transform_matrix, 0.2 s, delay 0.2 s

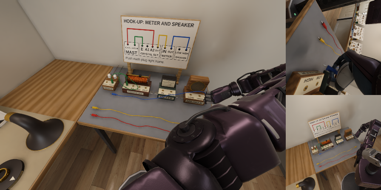R 130 -553 109, 68 -20 -71, 13 98 -15, 3, tips 15 27 91, 16 48 91, 6 38 53, -9 35 47, -18 35 43. Base. Head -46 49. Camera 103 -60 558, 46 -47 -75, -72 -70 0
matrix: -0.725 0.133 0.675 0.130 -0.007 0.980 -0.200 -0.553 -0.688 -0.150 -0.710 0.109; gripper: 0.003; thumb: 0.015 0.027 0.091; index: 0.016 0.048 0.091; middle: 0.006 0.038 0.053; ring: -0.009 0.035 0.047; little: -0.018 0.035 0.043
base: 0.000 0.000 0.000
head: -0.799 0.850

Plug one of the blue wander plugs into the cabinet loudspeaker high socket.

matrix: -0.455 0.394 0.799 0.137 0.152 0.918 -0.366 -0.568 -0.877 -0.046 -0.478 0.127; gripper: 0.000; thumb: 0.016 0.034 0.088; index: 0.017 0.043 0.089; middle: 0.006 0.037 0.053; ring: -0.008 0.035 0.047
